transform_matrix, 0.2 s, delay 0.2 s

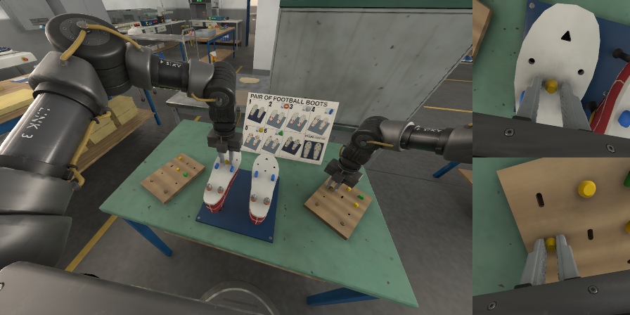R 574 -323 32, 0 0 -100, -65 -76 0, 14. L 533 116 166, 0 0 -100, -10 -99 0, 25. Base. Camera 131 13 592, 70 12 -71, 16 -99 0
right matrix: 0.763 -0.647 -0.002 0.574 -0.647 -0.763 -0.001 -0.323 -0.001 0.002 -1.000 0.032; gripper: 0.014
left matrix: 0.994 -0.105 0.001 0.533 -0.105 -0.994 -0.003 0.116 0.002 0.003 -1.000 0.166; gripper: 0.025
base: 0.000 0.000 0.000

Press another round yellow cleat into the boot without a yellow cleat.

right matrix: 0.774 -0.633 -0.001 0.572 -0.633 -0.774 0.000 -0.309 -0.001 0.000 -1.000 0.086; gripper: 0.000
left matrix: 0.991 -0.134 0.002 0.537 -0.134 -0.991 -0.003 0.143 0.002 0.003 -1.000 0.195
